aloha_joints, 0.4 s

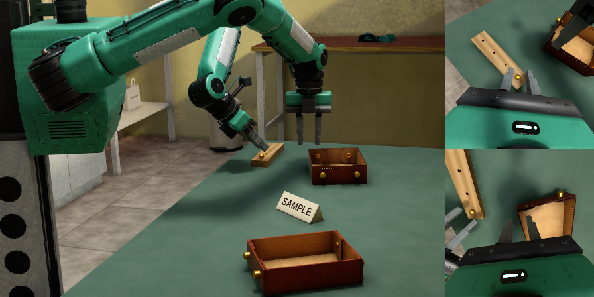R joints 115 7 -128 84 -58 63 158, 621 -6 74, -1 -1 -100, 99 -15 -1, 30. L joints 115 5 -125 123 -116 81 143, 502 37 56, 63 23 -74, 35 -94 0, 28. Torso joints 570. Base. Camera 419 -1655 503, -1 97 -26, 100 0 -4
[2.006, 0.079, -2.183, 2.150, -2.030, 1.419, 2.496, 0.26, 2.008, 0.124, -2.230, 1.461, -1.004, 1.095, 2.763, 0.27, 0.570, 0.000, 0.000, 0.000]

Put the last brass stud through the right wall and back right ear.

[1.974, 0.074, -2.205, 2.143, -2.064, 1.417, 2.514, 0.23, 2.008, 0.124, -2.230, 1.461, -1.004, 1.096, 2.763, 0.27, 0.570, 0.000, 0.000, 0.000]
